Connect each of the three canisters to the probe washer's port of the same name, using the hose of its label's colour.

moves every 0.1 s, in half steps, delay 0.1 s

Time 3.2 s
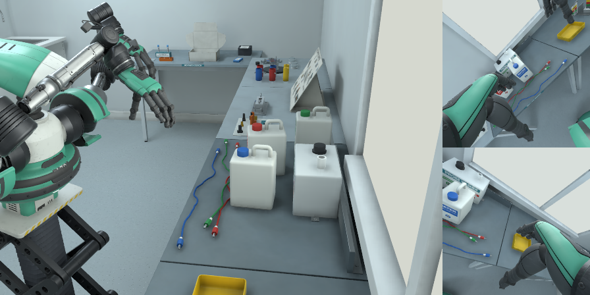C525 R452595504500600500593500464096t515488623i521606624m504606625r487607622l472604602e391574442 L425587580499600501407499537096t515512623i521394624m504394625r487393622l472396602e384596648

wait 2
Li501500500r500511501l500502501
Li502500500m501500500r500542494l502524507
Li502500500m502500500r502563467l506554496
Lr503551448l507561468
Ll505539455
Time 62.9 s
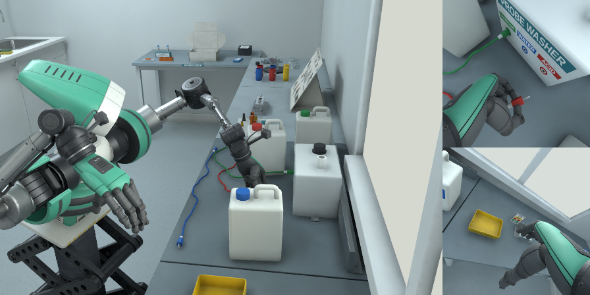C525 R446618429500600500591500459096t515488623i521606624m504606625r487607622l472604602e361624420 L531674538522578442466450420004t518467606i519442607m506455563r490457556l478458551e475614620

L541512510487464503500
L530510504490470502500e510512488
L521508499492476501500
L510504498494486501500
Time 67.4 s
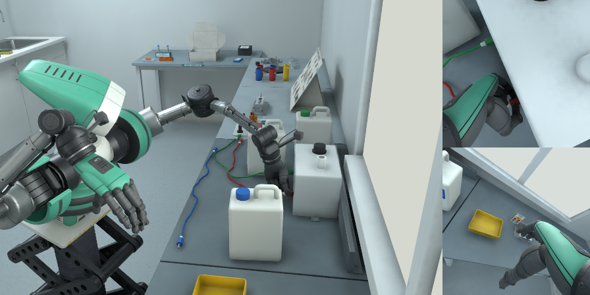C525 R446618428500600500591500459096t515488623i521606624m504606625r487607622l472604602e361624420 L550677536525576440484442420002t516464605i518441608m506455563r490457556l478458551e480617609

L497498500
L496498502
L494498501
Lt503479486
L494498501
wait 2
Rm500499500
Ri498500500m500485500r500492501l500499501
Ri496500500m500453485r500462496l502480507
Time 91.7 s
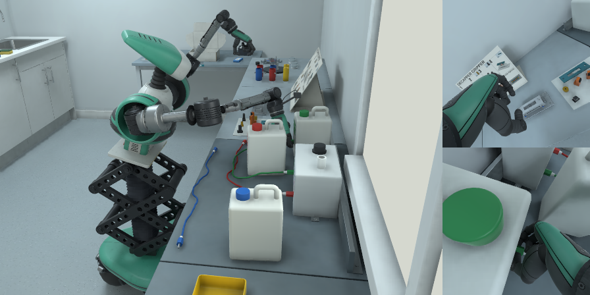C525 R569678645542587526489534406002t514535605i518558608m506545562r490543556l478542551e485627604 L525613775500600500401500517018t517476606i517430608m506456574r490460566l479461559e453629805

R494500501500498500500
Rt505518488i505479485r499501499
Rt504514492i504483489m500501499r499501498l500501499
Rt504515491i504482488r500501499
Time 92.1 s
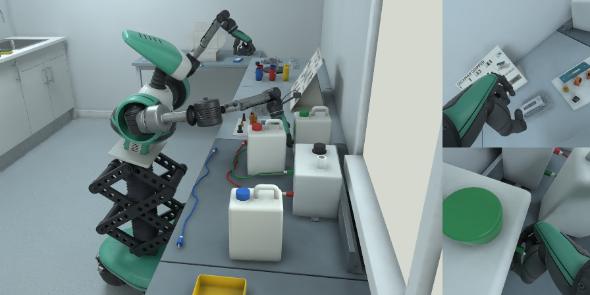C525 R568678645541587527490534406002t515535605i518559608m506546562r490544555l478543550e485626603 L525613775500600500401500517018t517476606i517430608m506456574r490460566l479461559e453629805

Rt504518489i504480486m500500501
Rt504520487i505478484m500499501l501500501
Rt504517491i504482488l500500501
R500500500t501506497i501493496m500500499l500499500
R500498500t500499500i499500500m500501499l500500499
Rt500498500i500501500
Rt500498500i500501500
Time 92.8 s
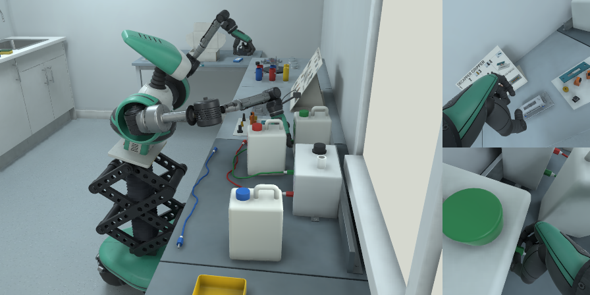C525 R568677645541587527490534406004t514534606i518560609m506546562r490544555l478542550e485626603 L525613775500600500401500517018t517476606i517430608m506457574r490460566l479461559e453629805

Rt500498500i500502500
R498496499t501494501i500506499m500499502r500499502l500499501
R490480497499490502500t502489500i499511498m500498507r500496504l500499503
R483462496496480505500t502491500i499508499m500499507r500498504l501498504
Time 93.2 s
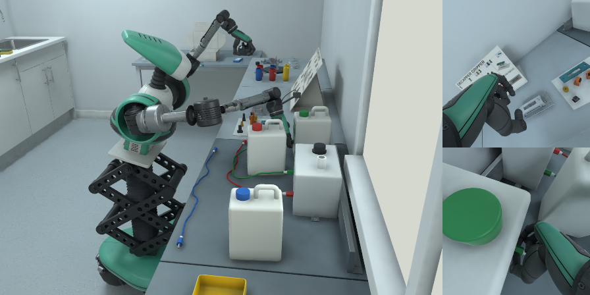C525 R568677645541587527490534406011t514529606i518564608m506545563r490543556l478542550e485626602 L525613775500600500401500517018t517476606i517430608m506456574r490460566l479461559e453629805

R473442501494472508500t502497500i499504500m500500506r500498507l501498507 L498498499
R467426512492466509500m500500506l501499504
R462416523492464509500
R462412533492464506500m500499504r500500502l500500502
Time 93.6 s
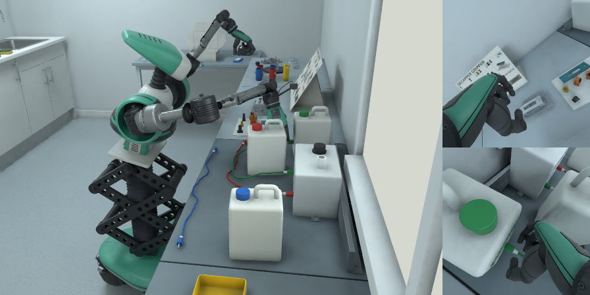C525 R562665646530590531509529405019t517524606i517571608m506544571r490540564l478540557e481619599 L525613774500600500401500517018t517476606i517430608m506457574r490460566l479461559e453629805

R458412532491464508500r500500502
R453414526491464508500
R448420501489464507500l500500501
R442430473491464505500
